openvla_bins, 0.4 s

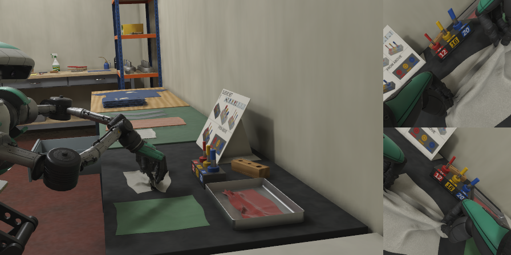R -127 181 1671, 7 98 20, 95 -13 27, 0, tips 16 38 123, 21 51 126, 5 52 125, -13 47 122, -28 49 110. L -168 170 1858, 7 98 19, -100 8 -4, 0, tips 15 -33 124, 21 -46 124, 2 -47 124, -13 -47 121, -27 -49 109. Base. Camera 526, -5 -98 -19

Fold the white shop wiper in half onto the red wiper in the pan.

128 126 128 128 128 128 0 128 128 128 128 128 128 128 128 128 128 128 128 128 128 128 127 110 125 128 128 128 0 128 128 128 128 128 128 128 129 128 128 128 128 128 128 128 128 128 128
